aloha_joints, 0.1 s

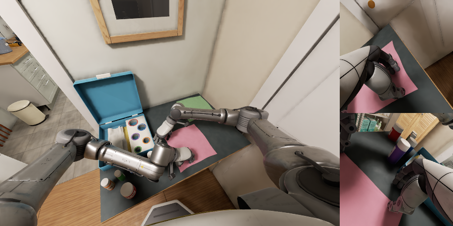R joints 50 42 -65 105 95 -62 -58, 503 -58 18, -2 5 -100, -46 89 5, 44, tips 14 20 134, 25 82 135, 7 78 135, -11 81 131. L joints 59 23 -101 120 16 -51 54, 350 -147 18, 2 -5 -100, -21 98 -5, 44, tips 14 -21 134, 24 -82 135, 7 -82 135, -12 -82 132. Torso joints 812. Base. Head -12 46. Camera 134 -21 662, 68 -14 -72, -20 -98 0
[1.030, 0.397, -1.769, 2.100, 0.283, -0.884, 0.941, 0.43, 0.014, -0.021, 0.134, 0.024, -0.082, 0.135, 0.007, -0.082, 0.135, -0.012, -0.082, 0.132, 0.875, 0.726, -1.140, 1.826, 1.658, -1.084, -1.013, 0.42, 0.014, 0.020, 0.134, 0.025, 0.082, 0.135, 0.007, 0.078, 0.135, -0.011, 0.081, 0.131, 0.812, 0.000, 0.000, 0.000, -0.202, 0.799]

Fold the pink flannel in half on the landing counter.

[1.026, 0.401, -1.770, 2.099, 0.281, -0.880, 0.941, 0.48, 0.013, -0.015, 0.134, 0.024, -0.082, 0.135, 0.007, -0.082, 0.135, -0.011, -0.082, 0.132, 0.878, 0.715, -1.145, 1.820, 1.656, -1.083, -1.006, 0.39, 0.015, 0.025, 0.133, 0.025, 0.082, 0.135, 0.006, 0.084, 0.136, -0.011, 0.082, 0.131, 0.812, 0.000, 0.000, 0.001, -0.203, 0.799]
